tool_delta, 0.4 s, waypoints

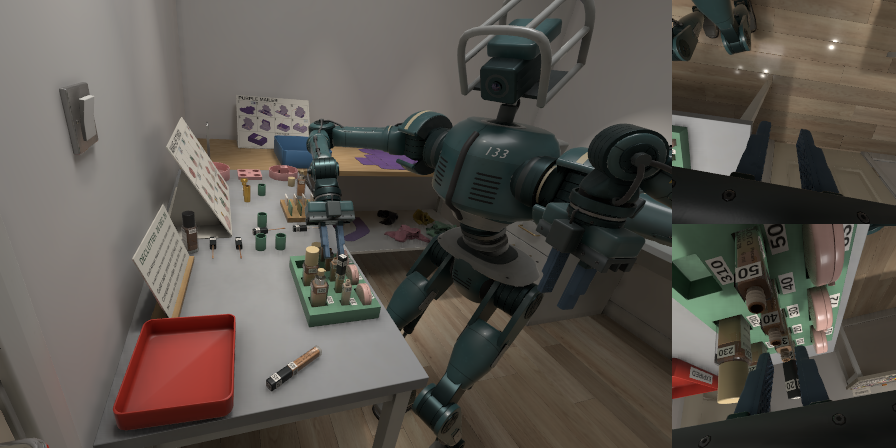R 39 406 690, 19 75 -63, 96 -1 28, 24. L 355 271 406, 0 100 0, 22 0 -98, 28. Base. Camera 1305, 5 43 90, 99 -11 0

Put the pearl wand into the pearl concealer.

R538493437501529545500 L500500500500500500500 B500500500
